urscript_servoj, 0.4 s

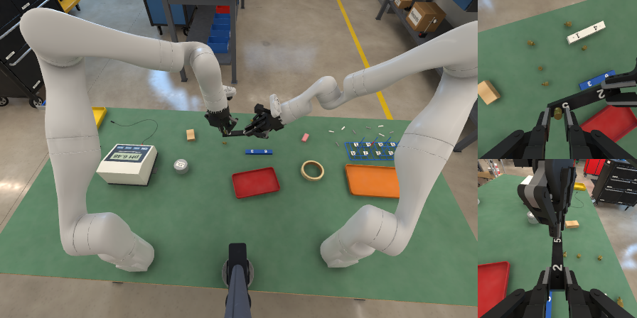R joints -28 51 -52 112 -30 20 114, 496 -60 145, 9 76 -65, 99 -2 11, 19. L joints -4 48 -62 93 48 59 133, 497 45 153, 10 -13 -99, -40 -91 8, 21. Camera -89 -1 814, 55 -1 -83, -2 -100 0
servoj([-0.4959, 0.8965, -0.9109, 1.9515, -0.5312, 0.3554, 1.9815]) # right
rq_move(198) # right
servoj([-0.0654, 0.8324, -1.0869, 1.6248, 0.8434, 1.0267, 2.3163]) # left
rq_move(193) # left

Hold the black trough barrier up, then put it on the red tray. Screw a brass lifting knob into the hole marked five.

servoj([-0.4960, 0.8966, -0.9129, 1.9522, -0.5315, 0.3555, 1.9818]) # right
rq_move(255) # right
servoj([-0.0068, 0.7653, -0.9455, 1.6245, 0.7212, 0.9571, 2.1906]) # left
